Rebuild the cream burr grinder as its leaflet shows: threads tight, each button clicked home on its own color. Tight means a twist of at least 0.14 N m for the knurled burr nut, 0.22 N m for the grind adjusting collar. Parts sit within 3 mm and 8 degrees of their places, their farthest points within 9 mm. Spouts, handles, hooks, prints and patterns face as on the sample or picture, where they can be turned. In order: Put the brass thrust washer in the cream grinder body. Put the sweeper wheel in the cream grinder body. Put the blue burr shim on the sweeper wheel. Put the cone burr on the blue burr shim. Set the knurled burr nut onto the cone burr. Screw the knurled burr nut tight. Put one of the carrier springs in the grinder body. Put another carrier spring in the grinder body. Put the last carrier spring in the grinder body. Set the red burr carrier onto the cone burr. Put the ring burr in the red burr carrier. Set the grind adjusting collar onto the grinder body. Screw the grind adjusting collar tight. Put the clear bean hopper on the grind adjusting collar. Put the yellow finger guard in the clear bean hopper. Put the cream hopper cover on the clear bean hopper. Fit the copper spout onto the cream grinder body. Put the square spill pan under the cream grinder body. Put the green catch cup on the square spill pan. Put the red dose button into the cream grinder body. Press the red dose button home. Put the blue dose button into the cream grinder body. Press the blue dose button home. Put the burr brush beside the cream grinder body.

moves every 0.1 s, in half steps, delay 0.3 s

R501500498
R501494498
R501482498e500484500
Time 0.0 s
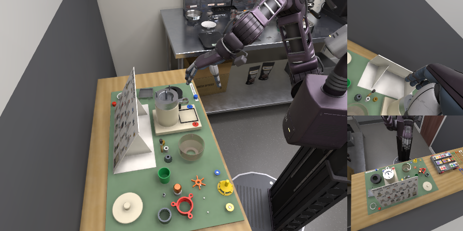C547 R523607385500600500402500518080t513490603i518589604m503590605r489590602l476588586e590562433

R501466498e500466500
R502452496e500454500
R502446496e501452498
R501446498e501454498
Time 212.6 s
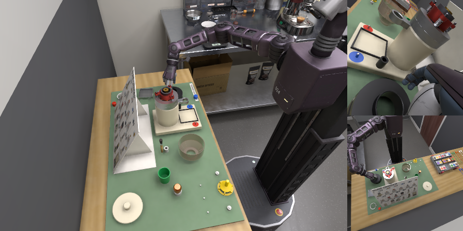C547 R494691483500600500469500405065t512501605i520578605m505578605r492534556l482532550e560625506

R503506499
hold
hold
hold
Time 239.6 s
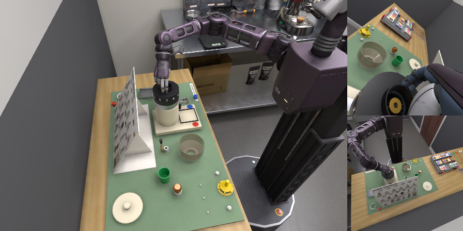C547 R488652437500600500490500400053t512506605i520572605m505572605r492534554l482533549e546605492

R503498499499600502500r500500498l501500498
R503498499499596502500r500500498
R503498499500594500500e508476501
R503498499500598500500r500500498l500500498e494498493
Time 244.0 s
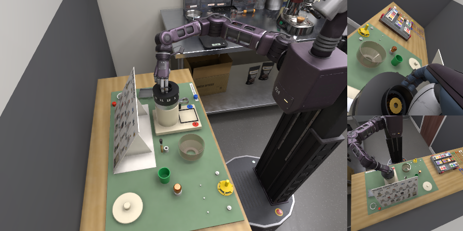C547 R488652437500600500490500401056t513504605i520572605m505573605r492534555l482533550e546607492

R503498499500530500500t502531495i499485499m500485497e513486516
R501498498502560501500t503531494i499483498m500483496r500500498l500500498
R501498498502584501500r500500498l500500498
R503498499499582502500r500500498
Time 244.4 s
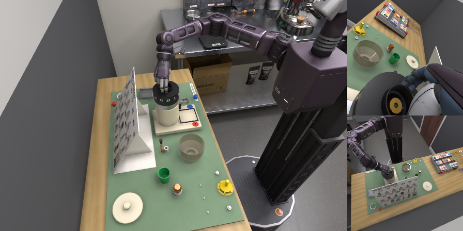C547 R488652437500600500479500402053t512506605i521571605m505572605r492534553l482533548e547606494

R503498499499566502500r500500498l501500498
R503498499500556500500
R503498499500554500500r500500498l500500498e505472498
R503498499500554500500
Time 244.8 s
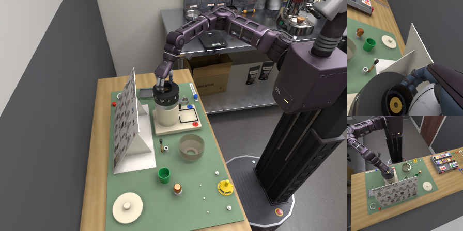C547 R488652437500600500433500426052t513507605i521571605m506572605r492534551l482533546e552601498

R503498499500554500500
R502498501500552500500r500501498l500501499
R502498501500552500500
R503498499500554500500
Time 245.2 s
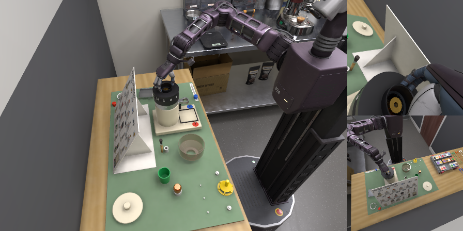C547 R488652437500600500411500455052t513507605i521571605m506572605r492534549l482533544e552596497

R503498499500554500500
R503498499499554502500
R504498500500552500500e484484471
R504498500500552500500
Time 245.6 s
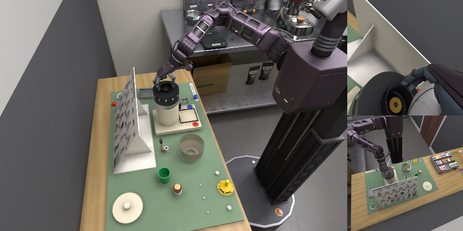C547 R488652437500600500401500490052t513506605i521571605m506572605r492535548l482534544e550595494

R503498499500552500500
R504498500502554501500e481478457
R504498500500552500500e484464450
R504496500500540500500t507531494i496484498m498482496r499501499l500501499e490464457
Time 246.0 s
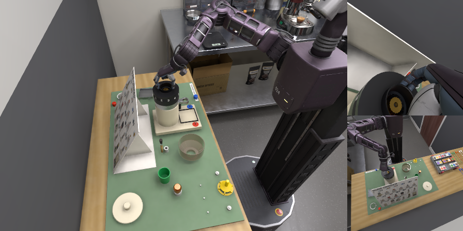C547 R488652437500600500403500525052t512507604i522571605m506572605r492535548l482534544e546592487

R504498500500498500500e501502503
R504498500
Rt510531494r500501500
hold
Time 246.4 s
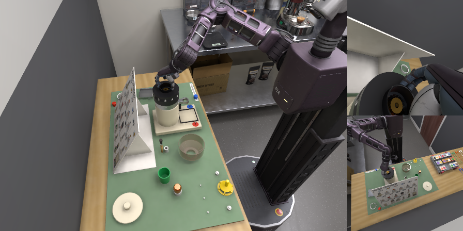C547 R488652436500600500411500545052t509507604i521571605m506572605r491535547l482535543e544588481

hold
Rt505528495i498485498m499485497
Rt502513499i499493500m500493499
Rt500499500i500501500m500501500e502490496
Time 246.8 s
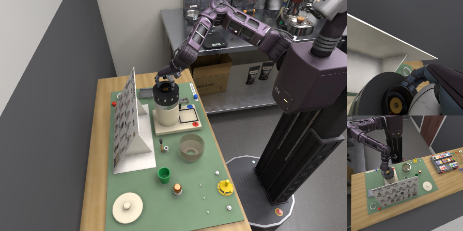C547 R488652437500600500409500541052t512506605i520571605m505572605r491536547l482535543e545589483

Rt500497500i500503500m500502500
Rt501496500i500504500m500504500
Rt501494500i499505500m500505500r500500501l500500501
Rt500497500i499504500m500505500r500498505l501498505
Rt500499500i499501500m500501500r500499503l500499504
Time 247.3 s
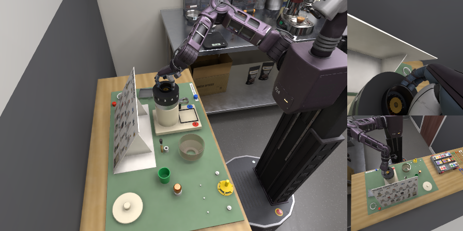C547 R488652437500600500409500541059t512503604i521574605m506575605r491536547l482535543e545588482

Rt500502500m500499500r500498505l501498503
Ri500499500r500499504l501499502
R503496497m500499500r500499504l501499502e503488497
Rr500500502
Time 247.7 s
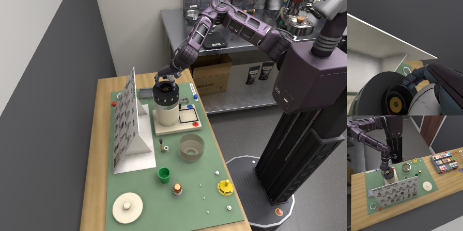C547 R488652437500600500409500541064t513500604i520577605m506578605r492535551l482533547e545588482

Rr500500501l500500501
R503484499l500500501
R503468499
R503468499
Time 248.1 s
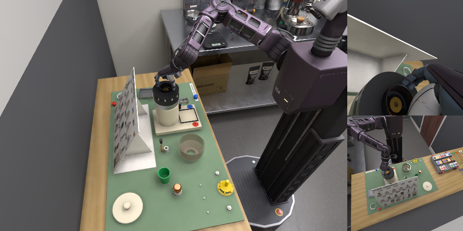C547 R488652436500600500409500541063t513501604i520577605m506577605r492534555l482532549e545586481

hold
hold
hold
R506482476500496500500t500509500i500492500m500492500
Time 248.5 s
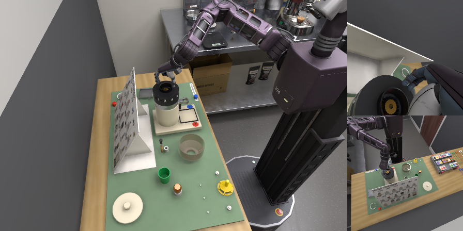C547 R489647437500600500409500541063t513501604i520577605m506577605r492534555l482532549e546584482

R512466451500490500500t500512500i500489500m500488500e500468470
R520458424500484500500t500512500i500489500m500488500e500454450
R522464407502480501500t500511500i500489500m500488500e496460442
R526486398500476500500t500510500i500488500m500488500e488480441
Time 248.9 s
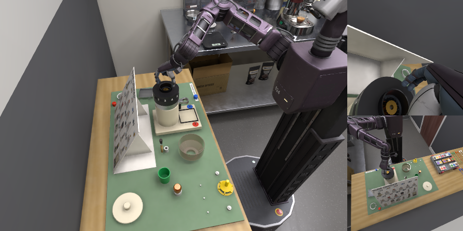C547 R489644432500600500408500539049t513508605i520570606m506571605r492534555l482532549e546582479

R527512396500474500500t500509500i500494500m500495500
R527542401500470500500t500503500i500495500m500495500
R527564407500468500500t500503500
R526580413498468499500t500505499i500495499m500495499
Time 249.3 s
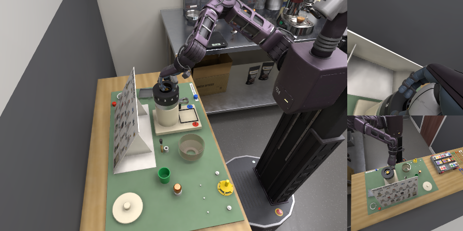C547 R494641413500600500403500524024t513520605i520557606m506557605r492534555l482532549e544577467

R526588420497468501500t500502500i500499500m500499500
R525594426499470502500
R525596432500472500500i500501500
R521590441500476500500
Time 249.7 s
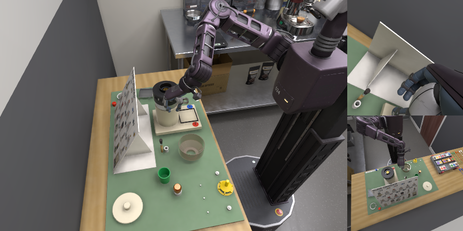C547 R498656396500600500400500502016t513525604i520553605m506553605r492534555l482532549e537585456

R518582453500480500500
R512564472499488502500e491540475
R507548488
R502526496498498499500
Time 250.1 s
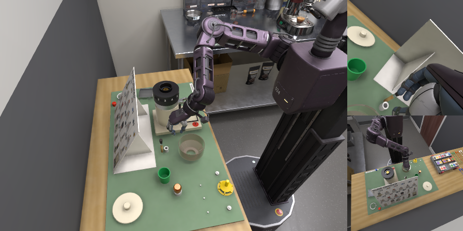C547 R502676383500600501401500483018t513524605i520554605m506554605r492534555l482532549e533597446

R501512498
R503504499500500500500
hold
hold
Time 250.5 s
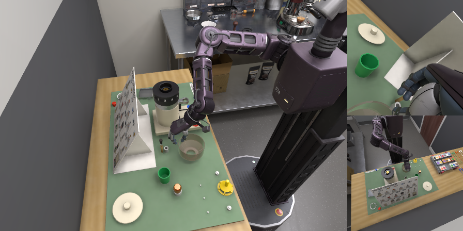C547 R503681382501600500402501482018t513524605i520554605m506554605r492534555l482532549e532602444

hold
R503516499e497522507
R504534500e494546508
R504546500e495550507
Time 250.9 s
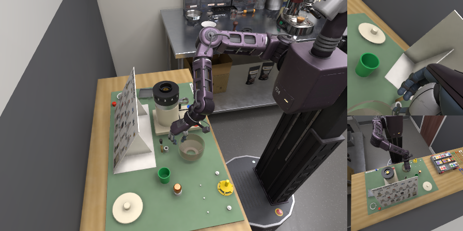C547 R503682382500600500402500482018t513524605i520554605m506554605r492534555l482532549e532602444

R502546501e498536495
R503538499e499524491
R503526499e499522497
R503512499e500512500
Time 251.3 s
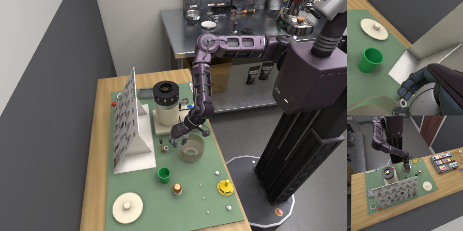C547 R503689382500600500402500482018t513524605i520554605m506554605r492534555l482532549e531610445

hold
hold
hold
hold
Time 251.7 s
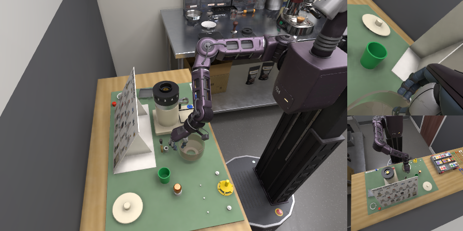C547 R503693382500600500402500482018t513524605i520554605m506554605r492534555l482532549e531613444

Rt500506500i500496500m500494500
hold
Rt500506500i500495500m500494500
Rt500505500i500495500m500494500
Rt500505500i500495500m500494500
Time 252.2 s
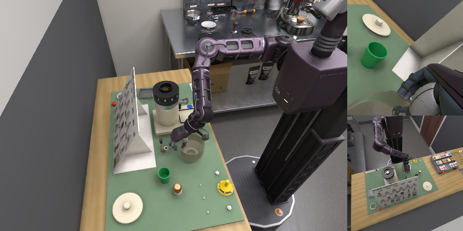C547 R503693382500600500402500482011t513528605i520552605m506550606r492534555l482532549e531613444

Rt500505500i500495500m500494500
Rt500505500i500495500m500499499
Rt501509497i499496499m499495497
Rt503526487i497489495m498487492r500500498l500501499
